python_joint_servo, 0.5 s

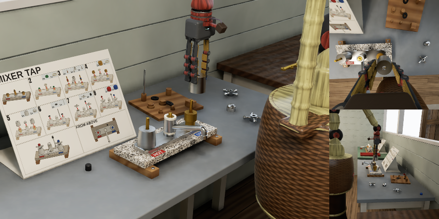R joints -24 -4 34 115 -1 36 14, 400 161 229, 0 -1 -100, 18 -98 1, 49. Torso joints 294. Base. Camera -809 1242 810, 72 -57 -40, -60 -80 4
arm.servo_j([-0.413, -0.078, 0.593, 2.011, -0.014, 0.620, 0.241])
arm.gripper.move(0.049)
torso.move(0.294)
base.move(0.000, 0.000, 0.000)

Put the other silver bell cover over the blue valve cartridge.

arm.servo_j([-0.453, -0.038, 0.614, 1.988, 0.007, 0.578, 0.263])
arm.gripper.move(0.040)
